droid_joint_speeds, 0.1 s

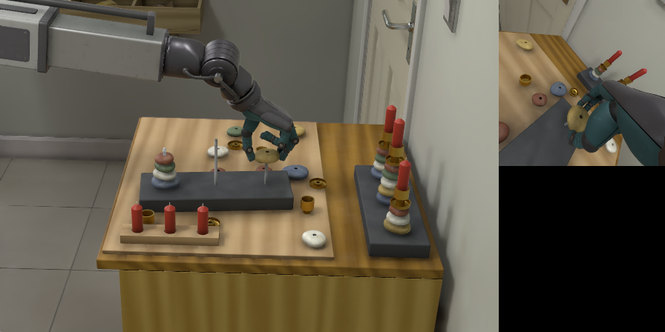R joints 8 83 180 14 -51 -23, 796 -55 909, -4 1 -100, 98 17 -4, 46, tips 15 15 122, 24 76 123, 6 76 123, -8 29 64, -17 31 57. Torso joints 692. Base. Camera 572 -1483 1667, 12 87 -48, 99 -12 3

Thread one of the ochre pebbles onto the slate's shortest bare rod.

[0.00, -0.15, 0.012, 0.03, 0.14, -0.04, 0.67, 0.000, 0.000, 0.000, 0.000, 0.000, 0.000, 0.000, 0.000, 0.000, 0.000, 0.000, 0.000, 0.000, 0.000, 0.000, 0.000, 0.000, 0.000, 0.00]
